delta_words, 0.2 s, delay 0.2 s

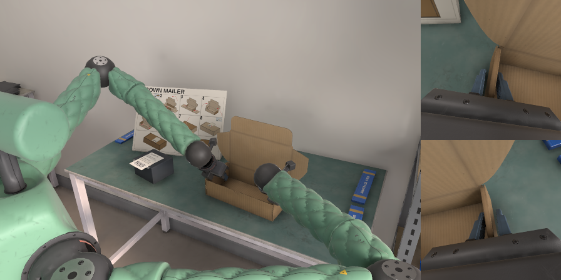R 228 741 982, 37 77 51, 81 1 -59, 24. L 15 741 1140, 38 77 51, 80 0 -60, 24. Camera 770, -2 45 89, 100 4 0

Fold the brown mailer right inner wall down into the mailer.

R right 1 up 7 tipaway 0 open 26 L left 1 up 8 tipaway 0 open 26
